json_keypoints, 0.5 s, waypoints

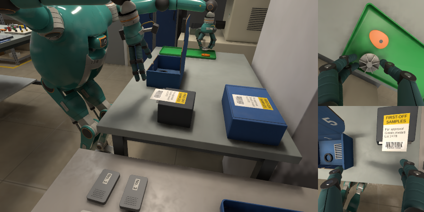R 552 -286 1000, 22 21 -95, 20 -97 -17, 126, tips 0 -75 146, 12 74 147, -12 74 147. L 660 428 899, 1 -1 -100, -78 -63 0, 50, tips 0 29 147, 12 -40 147, -12 -36 148. Base. Camera 822 -882 1246, -28 79 -54, 93 35 3
{"right": {"points": [525.7, -311.7, 1114.0, 537.7, -215.6, 1012.2, 566.6, -356.6, 987.3], "thumb": [0.0, -75.1, 145.8], "index": [11.5, 74.2, 146.6], "middle": [-11.5, 74.1, 146.7]}, "left": {"points": [659.2, 428.6, 1019.3, 633.2, 405.7, 899.2, 687.5, 449.7, 899.4], "thumb": [0.0, 29.2, 146.9], "index": [11.5, -39.7, 146.7], "middle": [-11.5, -35.9, 147.9]}, "base": [0.0, 0.0, 0.000]}

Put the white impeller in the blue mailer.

{"right": {"points": [525.4, -312.0, 1114.0, 537.4, -215.8, 1012.3, 566.4, -356.8, 987.3], "thumb": [0.0, -75.9, 145.4], "index": [11.5, 74.1, 146.6], "middle": [-11.5, 74.3, 146.6]}, "left": {"points": [624.5, 375.5, 1088.9, 612.1, 354.0, 968.4, 650.4, 393.3, 969.9], "thumb": [0.0, 22.6, 145.8], "index": [11.5, -40.0, 146.7], "middle": [-11.5, -27.5, 146.9]}}
